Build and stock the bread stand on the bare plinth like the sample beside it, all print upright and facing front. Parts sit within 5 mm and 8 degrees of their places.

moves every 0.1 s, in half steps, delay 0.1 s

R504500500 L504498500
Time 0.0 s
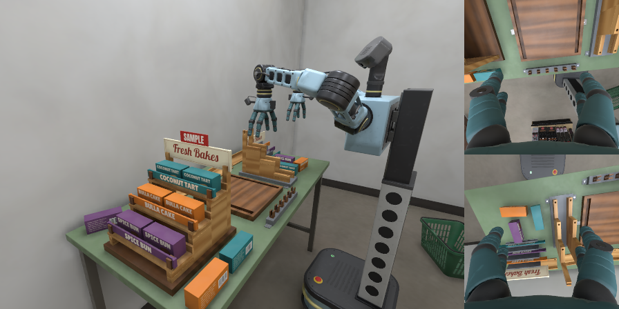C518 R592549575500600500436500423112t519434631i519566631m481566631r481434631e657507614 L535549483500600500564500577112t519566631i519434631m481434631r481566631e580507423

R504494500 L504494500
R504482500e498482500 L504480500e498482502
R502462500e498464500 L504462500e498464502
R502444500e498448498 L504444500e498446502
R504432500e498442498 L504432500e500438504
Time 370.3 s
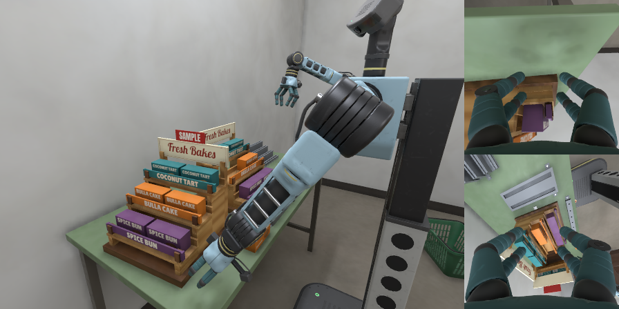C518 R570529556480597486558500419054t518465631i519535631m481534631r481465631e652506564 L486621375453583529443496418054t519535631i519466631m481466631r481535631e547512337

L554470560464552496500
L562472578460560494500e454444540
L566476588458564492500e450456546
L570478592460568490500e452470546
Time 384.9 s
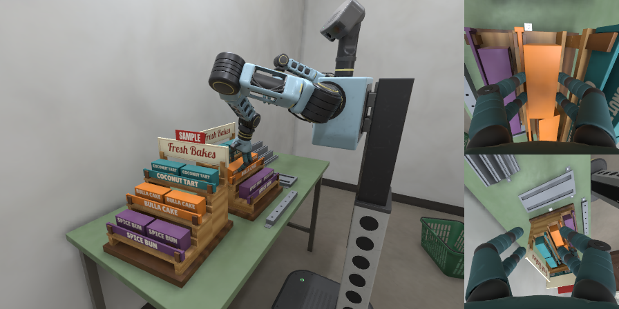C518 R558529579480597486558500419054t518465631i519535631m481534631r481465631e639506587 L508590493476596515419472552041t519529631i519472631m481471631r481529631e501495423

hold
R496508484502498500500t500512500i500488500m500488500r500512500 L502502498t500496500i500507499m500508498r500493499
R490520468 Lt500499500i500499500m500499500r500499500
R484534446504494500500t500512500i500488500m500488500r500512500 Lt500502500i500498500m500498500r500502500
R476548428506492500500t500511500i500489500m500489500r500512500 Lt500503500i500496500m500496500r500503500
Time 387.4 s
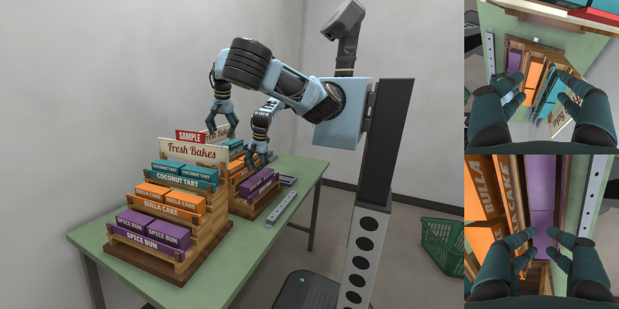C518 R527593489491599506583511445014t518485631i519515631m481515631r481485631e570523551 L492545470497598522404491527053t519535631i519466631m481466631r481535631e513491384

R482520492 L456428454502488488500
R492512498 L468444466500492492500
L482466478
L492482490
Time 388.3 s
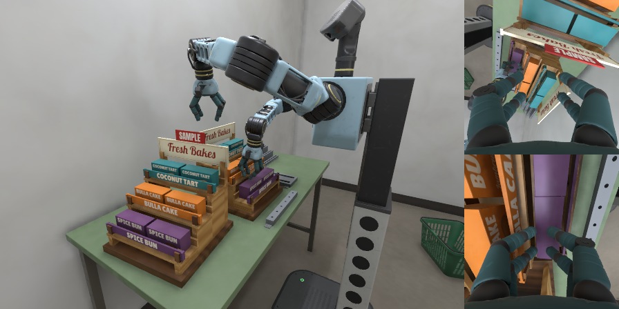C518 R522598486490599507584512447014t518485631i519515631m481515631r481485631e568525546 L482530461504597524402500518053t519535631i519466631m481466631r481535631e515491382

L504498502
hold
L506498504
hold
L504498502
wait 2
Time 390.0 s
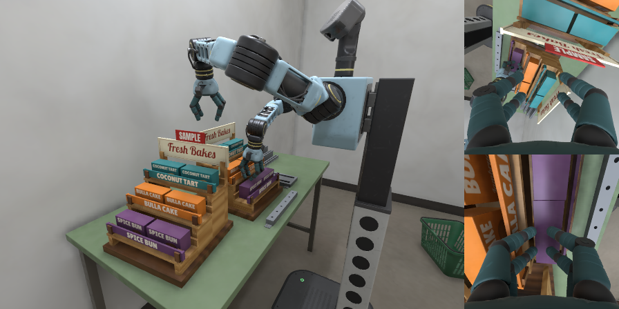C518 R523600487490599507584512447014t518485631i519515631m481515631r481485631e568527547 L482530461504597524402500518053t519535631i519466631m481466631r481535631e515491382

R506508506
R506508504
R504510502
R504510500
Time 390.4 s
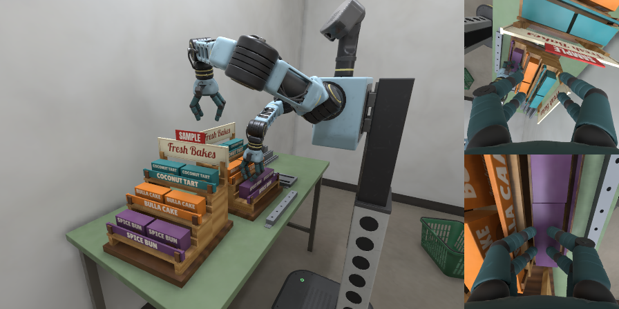C518 R524602488490599506584512446014t518485631i519515631m481515631r481485631e569527548 L482530461504597524402500518053t519535631i519466631m481466631r481535631e515491382

R502508498
R500506496
R498504494
R496504492500500502500
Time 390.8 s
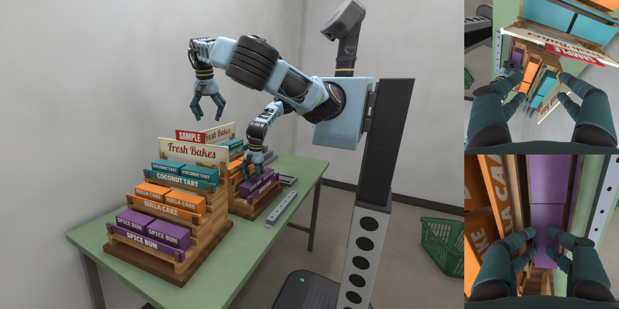C518 R524603488490599506584512446013t518485631i519514630m481514630r481485631e569528547 L483530461504597524402500518053t519535631i519466631m481466631r481535631e515491382

R494504490i500502501m500502501
R494504490
R494504490i500503502m500502502
R494502490m500503502
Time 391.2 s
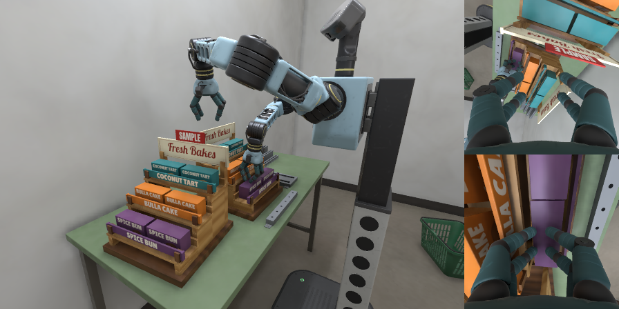C518 R523603487490599506584512446012t518485631i519513630m481514630r481485631e568528546 L482530461504597524402500518053t519535631i519466631m481466631r481535631e515491382

Ri500504502
Rm500504502
R500504498i500504502
Ri500504502
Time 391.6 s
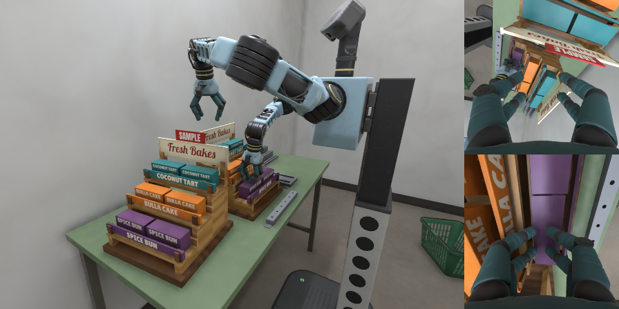C518 R522603485490599506584512446013t518485631i519514631m481514631r481485631e568528544 L482530461504597524402500518053t519535631i519466631m481466631r481535631e515491382

Rm500504501
Ri500505501
Rm500504501
hold
hold
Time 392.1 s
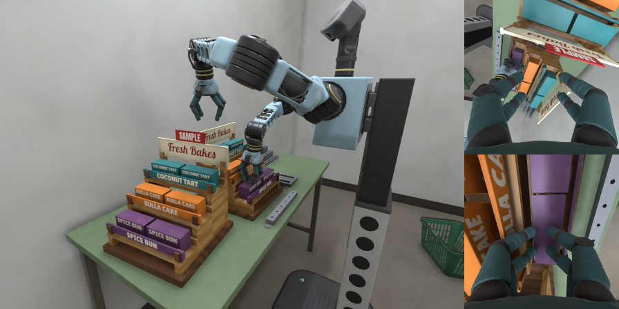C518 R522603485490599506584512446013t518485631i519514631m481515631r481485631e568528544 L482530461504597524402500518053t519535631i519466631m481466631r481535631e515491382

R500504496
R500504494i500505502
R498504490
R496504488
R494504488
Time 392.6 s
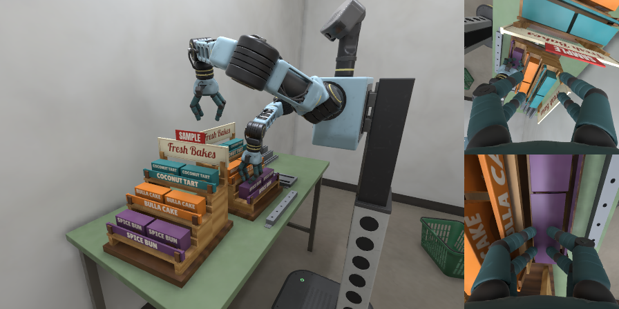C518 R522603485490599506584512446014t518485631i519515631m481515631r481485631e567528544 L483530461504597524402500518053t519535631i519466631m481466631r481535631e515491382

R496504490
R496504490
R496506490
R494506488
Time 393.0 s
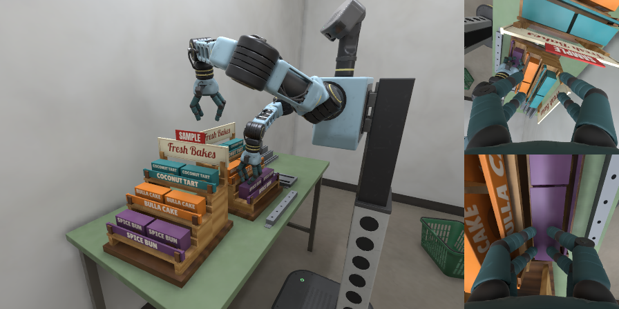C518 R521603483490599506584512447014t518485631i519515631m481515631r481485631e567529541 L482530461504597524402500518053t519535631i519466631m481466631r481535631e515491382

R496506488
R496504488
R496504488
R494504488
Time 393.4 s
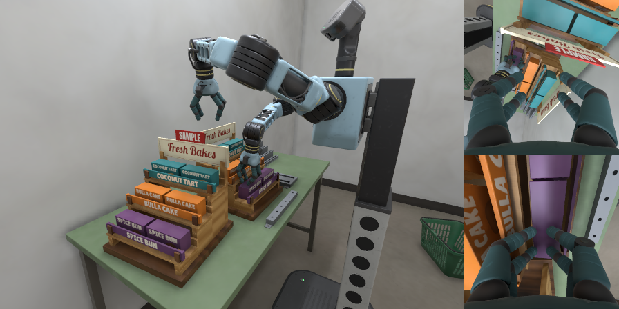C518 R520603481490599506584512447014t518485631i519515631m481515631r481485631e566529540 L483530461504597524402500518053t519535631i519466631m481466631r481535631e515491382

R494506490
R496506490
R496506490
hold
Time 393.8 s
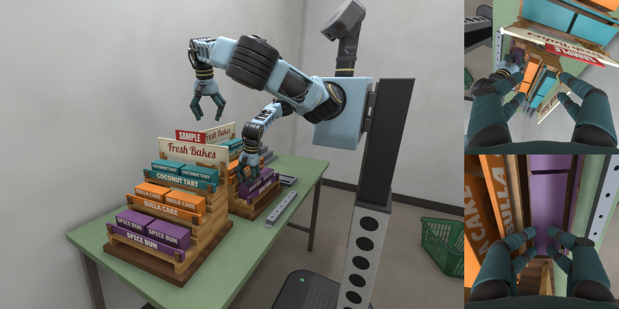C518 R519603480490599506584512447014t518485631i519515631m481515631r481485631e566529538 L483530461504597524402500518053t519535631i519466631m481466631r481535631e515491382

R498504494
hold
hold
Ri500504501
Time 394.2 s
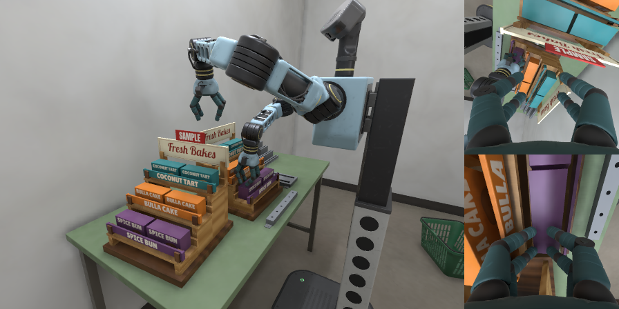C518 R518603479490599506584512447014t518485631i519515631m481516631r481485631e565529537 L482530461504597524402500518053t519535631i519466631m481466631r481535631e515491382

Rm500502501
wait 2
R502492500
R504478502e498486504
R514466504498500502500e500480516
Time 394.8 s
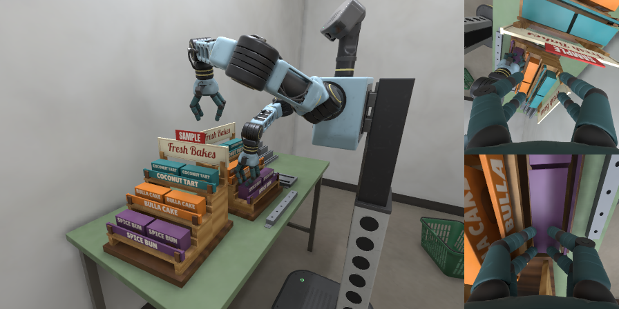C518 R518602479490599506584512447016t518485631i519517632m481516632r481485631e565529537 L482530461504597524402500518053t519535631i519466631m481466631r481535631e515491382

R526460508496500502500i500499500m500499500e504476530
R544474518492500504500i500497499m500498499
R556492530488498504500
R556502546484498504500
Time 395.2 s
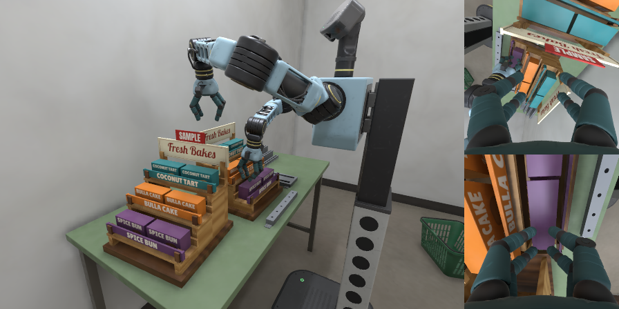C518 R523597481487599502584512446016t518485631i519517631m481516631r481485631e567526545 L482530461504597524402500518053t519535631i519466631m481466631r481535631e515491382

R546504562484498504500
R528502570486498504500i500499500
R512502570488498504500
R502506556
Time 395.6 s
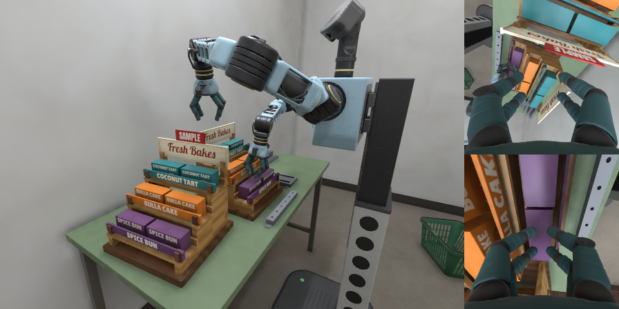C518 R528598490485599495584510446015t518485631i519516631m481515631r481485631e573526556 L482530461505597524402500518053t519535631i519466631m481466631r481535631e515491382

R500510536494500500500
R500510518
R500508510
hold
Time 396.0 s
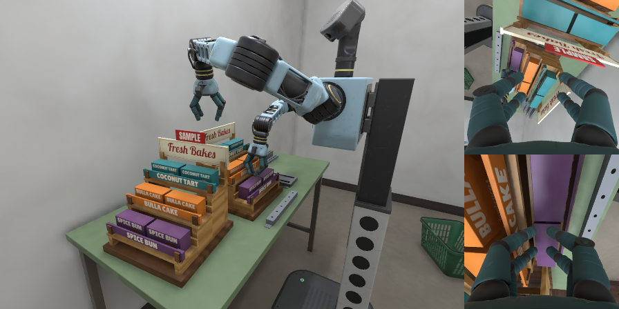C518 R528599496485598491584508446014t518485631i519515631m481515631r481485631e578527562 L482530461504597524402500518053t519535631i519466631m481466631r481535631e515491382

hold
hold
R504500500502500502500
R506500498504500506500
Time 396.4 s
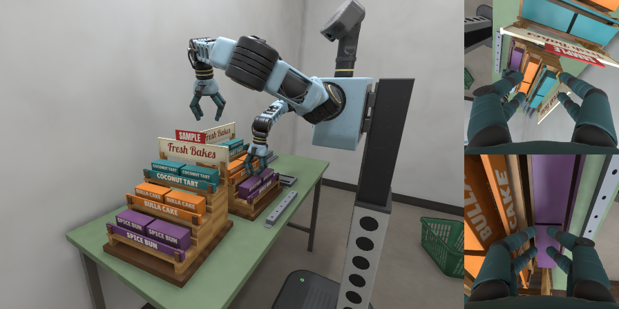C518 R528600496485598491584508446014t518485631i519515631m481515631r481485631e578527563 L482530461504597524402500518053t519535631i519466631m481466631r481535631e515491382

R508500496504500508500
R510502496506500512500
R510502496508500512500
R512502496508500512500
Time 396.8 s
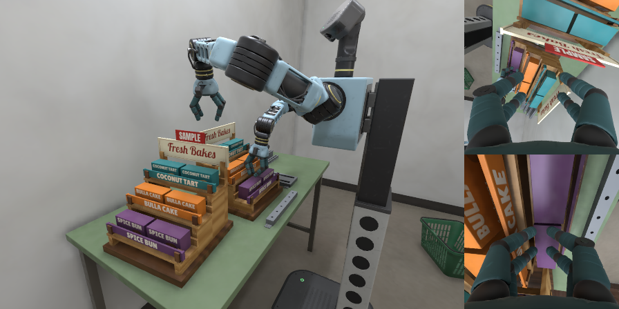C518 R529600495480598494583514446014t518485631i519515631m481515631r481485631e578527562 L482530461504597524402500518053t519535631i519466631m481466631r481535631e515491382

R510504498508500512500
R508506498
R506508500504500506500
R504510500
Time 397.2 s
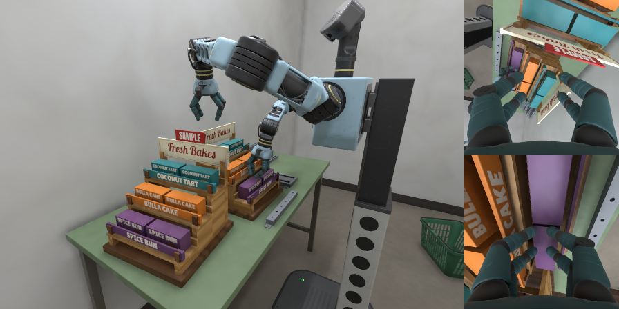C518 R530601495475597498582520447014t518485631i519515631m481515631r481485631e577527562 L482530461504597524402500518053t519535631i519466631m481466631r481535631e515491382

R504508500
R502506498
R498504496
R496504494
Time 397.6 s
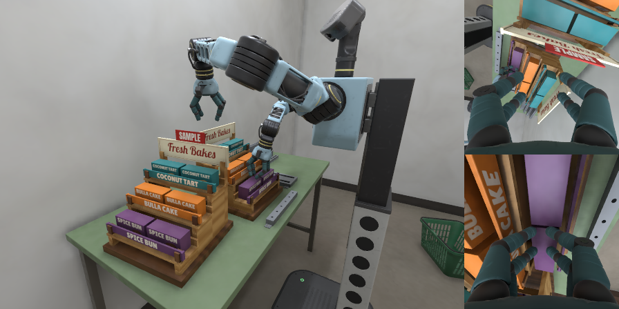C518 R530602495474597499582522447012t518485631i519513630m481515631r481485631e577528561 L482530461504597524402500518053t519535631i519466631m481466631r481535631e515491382

R496502492i500502501
Ri500503501
hold
R500502498i500504502
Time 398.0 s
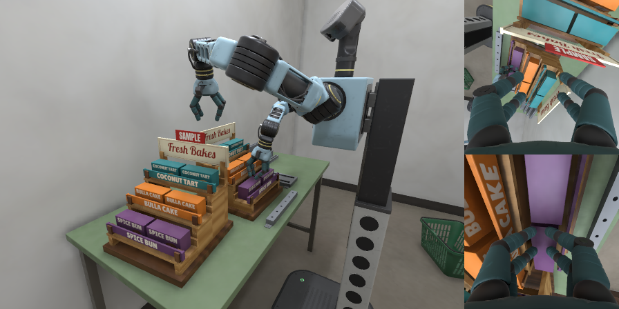C518 R529602494474597499582522447011t518485631i519513630m481515631r481485631e576528560 L482530461504597524402500518053t519535631i519466631m481466631r481535631e515491382

Ri500505502
Ri500506502
hold
Ri500507502
hold
R504496496i500507503
R504488492i500507503
R508470486i500507503e494484496
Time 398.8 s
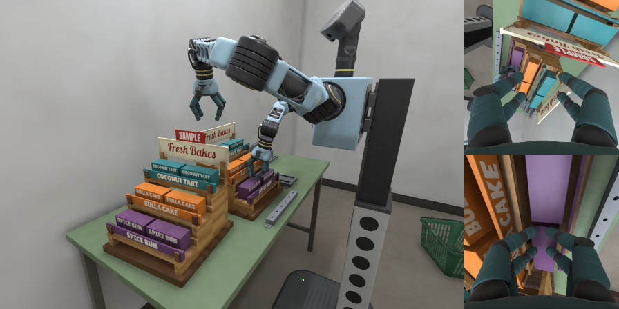C518 R529602494474597499582522448012t518485631i519513630m481515631r481485631e576528560 L482530461504597524402500518053t519535631i519466631m481466631r481535631e515491382

R514452486i500506502e496472502
R526434482i500499499
R540420476i500496498
R550416470
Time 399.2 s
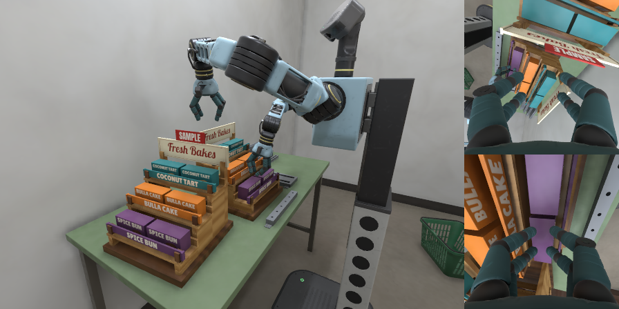C518 R531595491474596499582522447019t518485631i519520633m481515631r481485631e575524560 L482530461505597524402500518053t519535631i519466631m481466631r481535631e515491382

R552420470i500497499
R544434474
R534452482
R522468488
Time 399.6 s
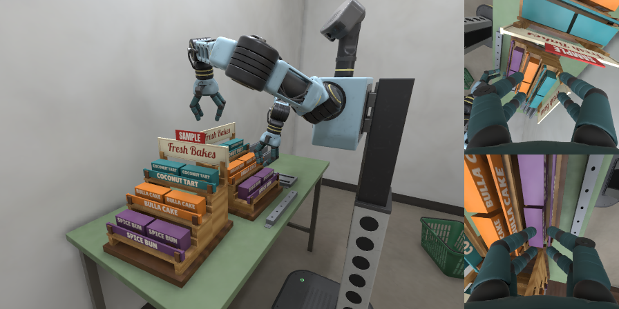C518 R538583487473596498582522447015t518485631i519516631m481515631r481485631e575519560 L482530461505597524402500518053t519535631i519466631m481466631r481535631e515491382

R514482494
hold
hold
hold
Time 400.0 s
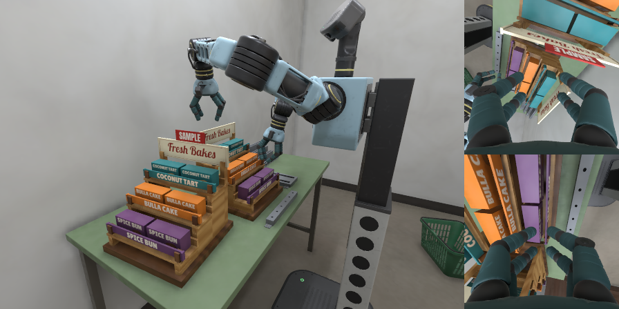C518 R541579485474596498582522447014t518485631i519515631m481515631r481485631e574517559 L482530461504597524402500518053t519535631i519466631m481466631r481535631e515491382

Rt500494500i500505500m500506500r500494500
Rt500482500i500517500m500518500r500482500
Rt500480500i500520500m500520500r500479500
hold
hold
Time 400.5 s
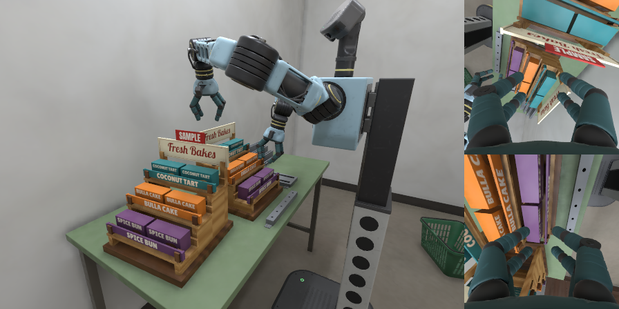C518 R541579485474596498582522447046t518468631i519530632m481530631r481470631e574517559 L482530461504597524402500518053t519535631i519466631m481466631r481535631e515491382

hold
hold
hold
hold
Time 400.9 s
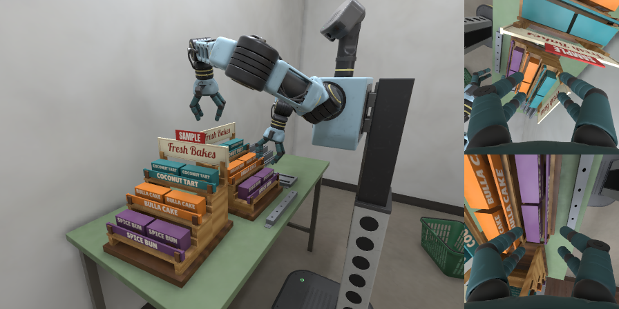C518 R541579485474596498582522447055t518464631i519535631m481535631r481464631e574517559 L482530461504597524402500518053t519535631i519466631m481466631r481535631e515491382

hold
hold
hold
hold
